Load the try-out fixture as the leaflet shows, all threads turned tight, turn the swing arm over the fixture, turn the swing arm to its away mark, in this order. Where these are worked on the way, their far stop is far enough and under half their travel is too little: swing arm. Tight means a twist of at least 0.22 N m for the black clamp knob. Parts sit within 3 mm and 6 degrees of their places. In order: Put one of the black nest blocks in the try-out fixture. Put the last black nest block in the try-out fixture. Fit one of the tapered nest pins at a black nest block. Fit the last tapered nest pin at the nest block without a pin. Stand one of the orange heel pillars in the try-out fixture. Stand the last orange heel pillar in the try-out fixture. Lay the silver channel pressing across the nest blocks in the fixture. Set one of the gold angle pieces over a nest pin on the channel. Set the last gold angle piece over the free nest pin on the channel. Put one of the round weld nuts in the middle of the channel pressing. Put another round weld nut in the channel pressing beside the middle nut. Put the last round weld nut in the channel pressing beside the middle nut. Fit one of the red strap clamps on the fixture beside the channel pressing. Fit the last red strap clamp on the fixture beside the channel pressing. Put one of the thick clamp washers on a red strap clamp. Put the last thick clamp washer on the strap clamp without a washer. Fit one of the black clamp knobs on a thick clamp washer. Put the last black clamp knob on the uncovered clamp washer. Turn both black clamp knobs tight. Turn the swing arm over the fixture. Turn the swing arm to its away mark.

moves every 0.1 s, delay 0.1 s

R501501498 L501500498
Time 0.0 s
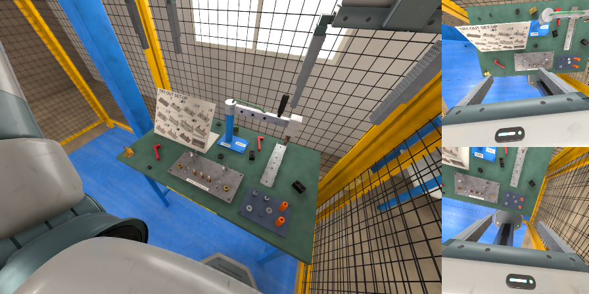C548 R558540309500600500592500460128e628488262 L454536396500600500592500460128e407484326

B501503500
B503511499
B505521497
B507532495
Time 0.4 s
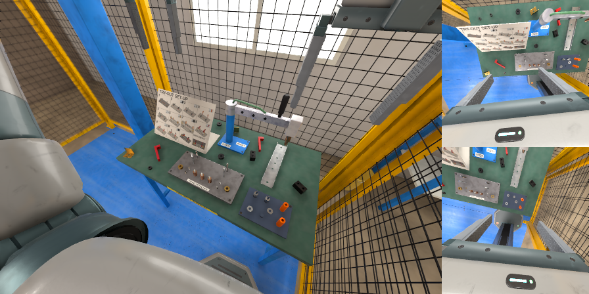C547 R558541309500600500592500461128e626488263 L454535396500600500592500460128e406485328

B510541494
B513550493
B514556492
B515561491
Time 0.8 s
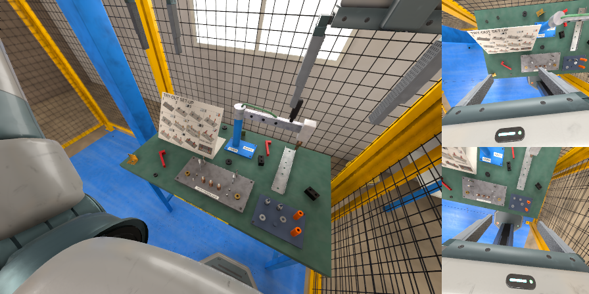C547 R558541309500600500592500461128e627488262 L454536397500600500592500461128e407485327

B515563491
B516563491
B515562491
B515559492
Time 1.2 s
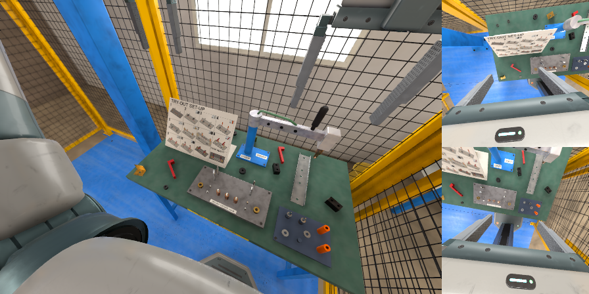C548 R558540309500600500592500460128e628488262 L455536396500600500592500460128e408484326

B513554492
B512548493
B510540494
B507530496
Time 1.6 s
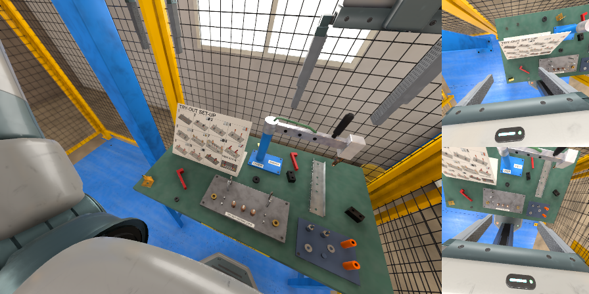C548 R559540309500600499592500460128e629488261 L455536396500600500592499460128e409484326

B504519498
hold
hold
hold
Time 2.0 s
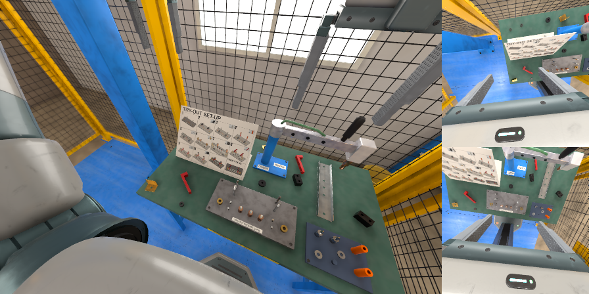C548 R559540308500600500592500460128e629488261 L455536396500600500592500460128e408484326

hold
hold
hold
hold
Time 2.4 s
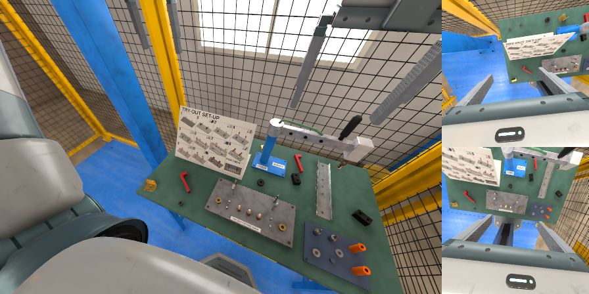C548 R558541309500600500592500461128e627488262 L455536396500600500592500461128e407485326

hold
hold
hold
hold
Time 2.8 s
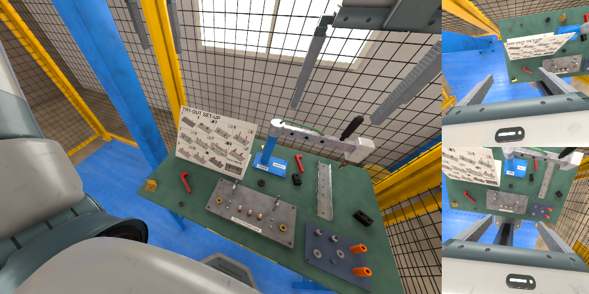C548 R558541309500600500592500460128e628488262 L455536396500600500592500460128e407484326

hold
hold
R500499498 L500499498
R501494498e500494501 L501494498e504493502
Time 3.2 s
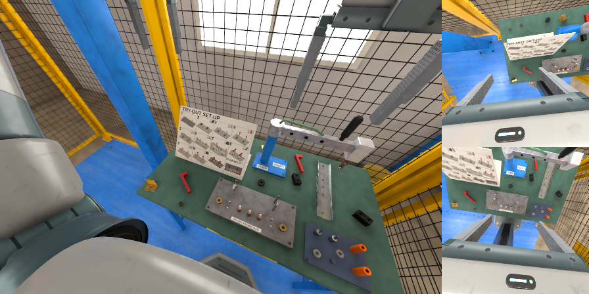C548 R558540309500600500592500460128e628488262 L455536396500600500592500460128e407484326

R501486498e500486501 L501485497e504485502
R501478498e500478501 L501476497e504477502
R501470498e499473501 L501469497e506472502
R501468498e498471501 L501467498e506471502
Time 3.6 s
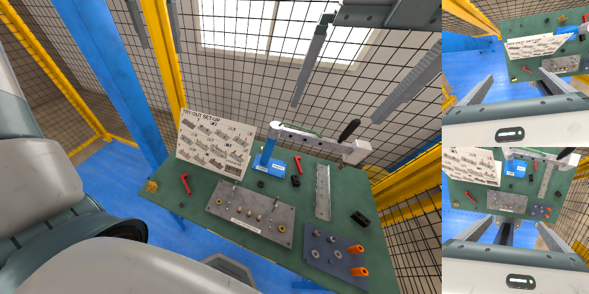C548 R558540309500600500592500460128e627488262 L455535396500600500592500460128e407484326

R501468498e498471501 L501467498e506470502
R501470498e499471501 L501470498e505471503
R501471498e499471501 L501471498e505471502
R501472498e499472501 L501472498e504472503
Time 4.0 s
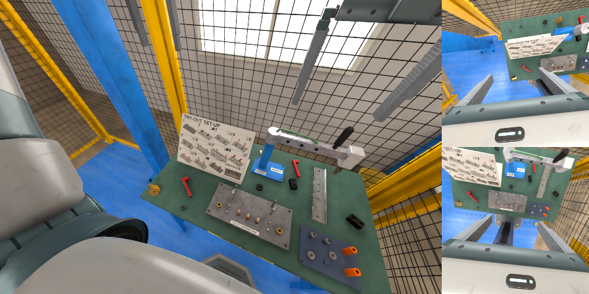C548 R558539309500600500592500460128e627487262 L455534396500600500592500460128e408484326

R500473498e499473501 L500472498e504472502
R500474498e500474502 L500473498e504473502
R500475498e500474502 L500474498e504473502
R501477498e501474502 L501476498e503473503
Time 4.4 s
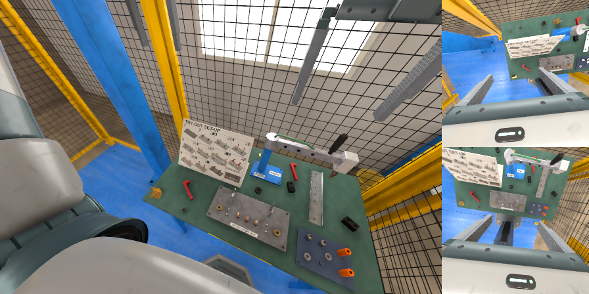C548 R558539309500600500592500460128e627487262 L455534396500600500592500460128e408484326

R501482498e501476502 L501481498e501476503
hold
hold
R501499498
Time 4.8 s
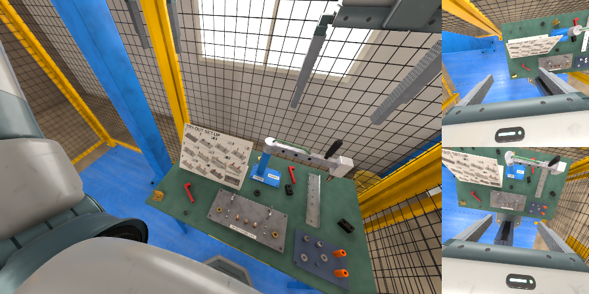C548 R558541309500600500592500460128e628488262 L455536396500600500592500460128e407485326

hold
hold
hold
R501501498500501501460 L500500497500499500460
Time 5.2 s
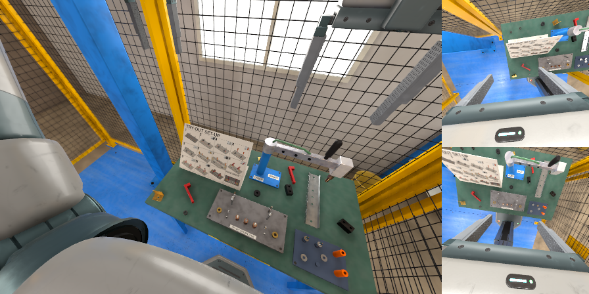C548 R558541309500600500592500460128e628488262 L455536396500600500592500460128e407485326

R504504501499504504460 L498503494501496500460
R509509506498509509460 L494508490502492500460
R516516513496516516462 L489515484503486501472
R523522519494522523500 L483521479504480501500
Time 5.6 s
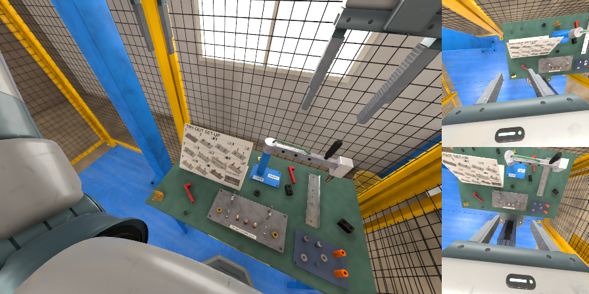C548 R560543311492600498588506453088e632492261 L453538394500600501594500467060e404485324

R530527525492529530500 L478526473505475502500
R536531531491534535500e553563476 L474530468506471502500
R539534535491538538500e552567470 L471533465507471502500
R542534538490539538500e547568467 L469535463508471501500
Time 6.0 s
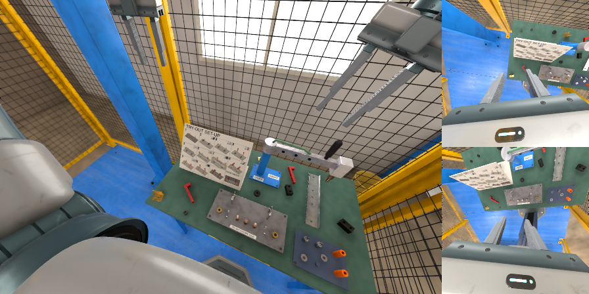C548 R570552320457590498561527426052e648510254 L445547386497600507600504496060e392486316

R543534539490540538500e541567465 L468535463509474499500
R545534541490541538500 L468535463510476497500
R546534542490541537500 L469535464510480495500
R548534543490541537500 L470535465510483494500
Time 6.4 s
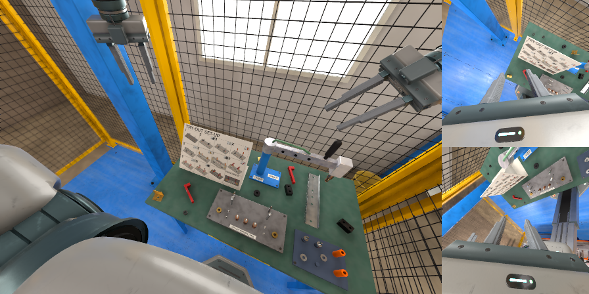C548 R583562333426566515510533406052e660532243 L435558375496598517597500523060e375494305

R550534543490541536500 L474535467509487493500
R552534543490541535500e514550467 L478534469508491493500
R551533540490539533500e510542472 L483532472506494493500
R550531537490537531500 L488529476504496495500
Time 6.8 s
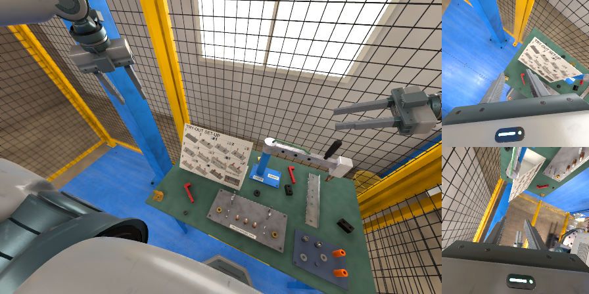C547 R599573347419539544459516410052e665548233 L427569366501596527593489534060e359514297

R550532536490536530500 L491529478502498496500e480545488
R553534536489538531500 L494530479501500497500e486525483
R557538535488540532500 L498532478500502495500e488507473
R561541533486542533500 L501535478500504492500e489495464
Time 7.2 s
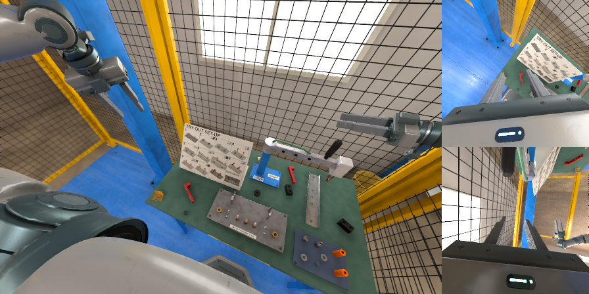C548 R616583359432520571427486434052e666560226 L425578360506596529592484535060e353526291

R563544528485543533500 L505539479501506488500e491488458
R563548523484544532500 L508543481502508485500e492488457
R563552516482544532500 L512546484502509482500
R561556508481544531500 L516549487503509481500
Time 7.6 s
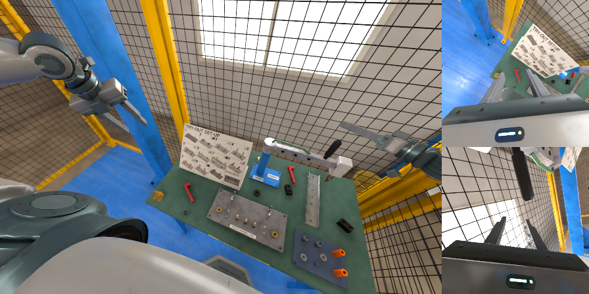C547 R636597367465516592417450477052e666570222 L427591354522593529591470527060e350523278

R559558499480543531500 L520552489502510482500
R555561489479543530500 L524555491502511484500
R551563479479543530500 L528557491502512487500
R545564469478542530500 L531559490502513490500
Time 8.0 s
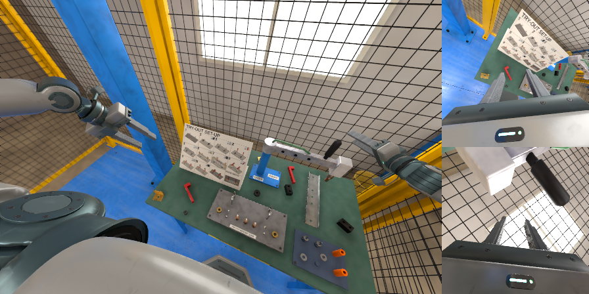C547 R655616365502532595439425526052e665576219 L435607352542587527587453516060e348526276

R537567460477541531500 L533560489501513494500
R529569451476540532500 L536561488500515498500
R519572444475539532500 L537561487499516502500
R510573438475538531500 L537560487497517506500
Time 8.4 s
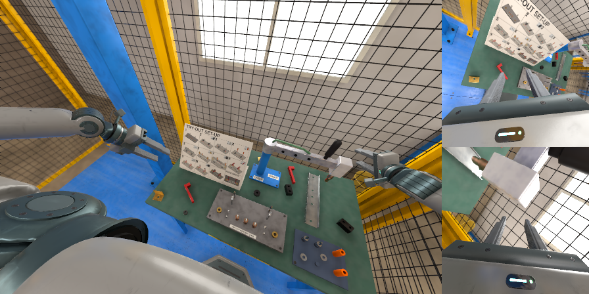C547 R666638351525559577487423563052e665578218 L446626348549585520586449502060e350537288

R502573435475536530500 L536558487497517510500
R495573433475535529500 L535556487496517514500
R490572432474534528500 L533554486497517518500
R486570431474533527500 L531552486497517521500
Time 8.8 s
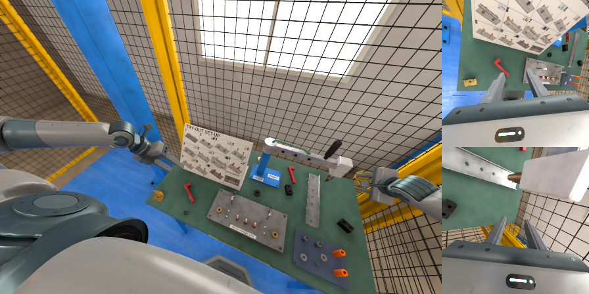C547 R667661331526584547536446576052e664580218 L457644344541591507591460487060e356557306

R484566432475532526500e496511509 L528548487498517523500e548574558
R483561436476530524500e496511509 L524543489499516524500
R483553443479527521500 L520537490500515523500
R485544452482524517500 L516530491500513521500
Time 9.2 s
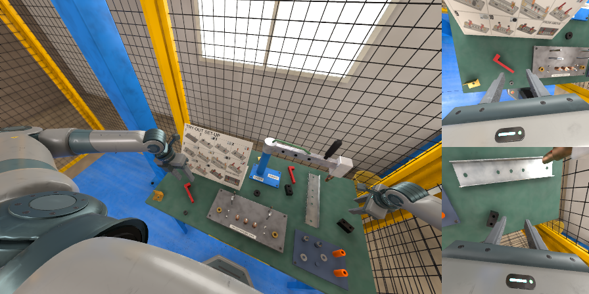C547 R662681310512598517571480567052e662584220 L465659340518598500594483471060e371579322

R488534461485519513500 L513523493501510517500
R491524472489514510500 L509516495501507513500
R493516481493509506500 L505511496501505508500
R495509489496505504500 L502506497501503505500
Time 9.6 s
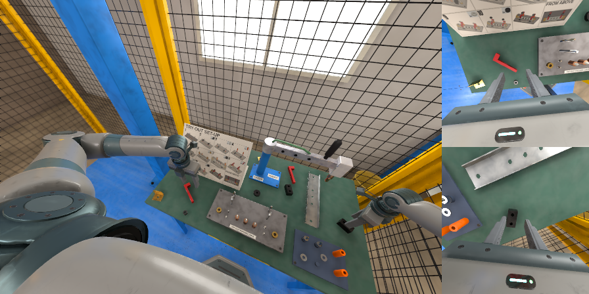C547 R658690300501600502584498555052e661587221 L468665339502600500592498462060e382589330

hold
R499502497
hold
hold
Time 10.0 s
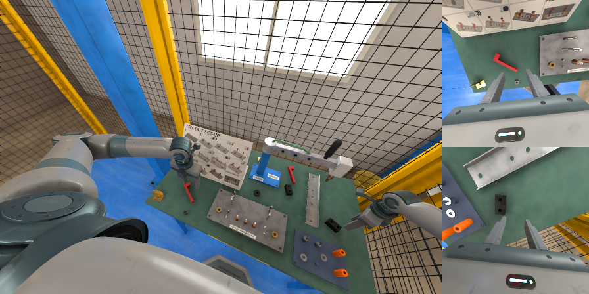C547 R658691299499600500585501553052e661588221 L469665339500600501592500461060e384590331

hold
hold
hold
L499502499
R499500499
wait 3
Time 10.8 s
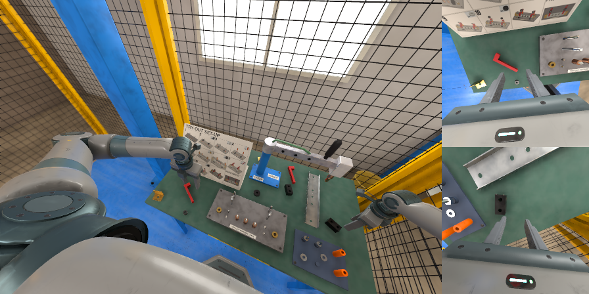C547 R658691299499600500585500553052e661588221 L468665339500600501592500461060e384590331

R495497499
R489494499500499499500
R477493501500498499500
R466496502500496499500
R462500503
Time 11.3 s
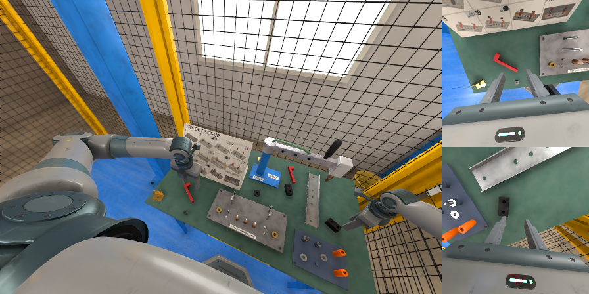C547 R652689299500600500584500555052e661588222 L468665339500600501592500461060e384590331

R465503502500497500500 L499501499
R475506501500497500500
R483507500
hold
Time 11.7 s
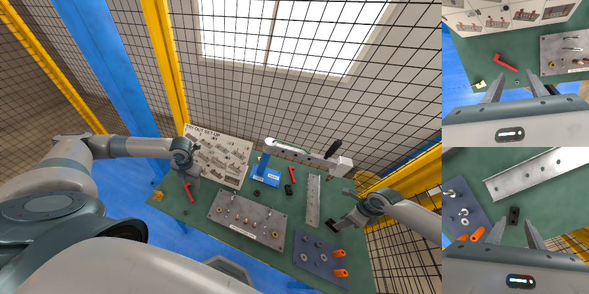C547 R644690300501600500582499557052e660590223 L468666338500600501592500461060e384590331

hold
R498502500
hold
hold
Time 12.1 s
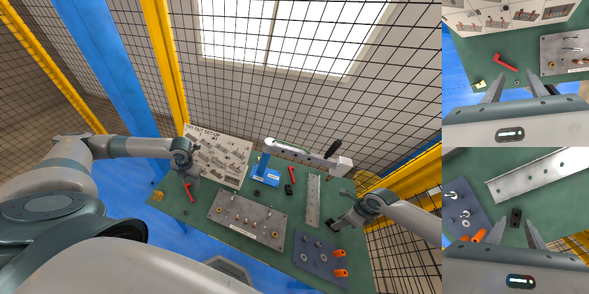C547 R642691300500600500582500558052e660590224 L468666338500600501592500461060e384590331

hold
R500504499
R500508499
R500516499
R500522499
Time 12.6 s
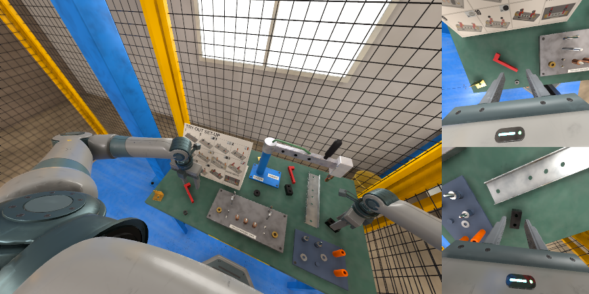C547 R642693300500600500582500558052e659591224 L468666338500600501592500461060e384590331

R500523499
R499520500
hold
hold
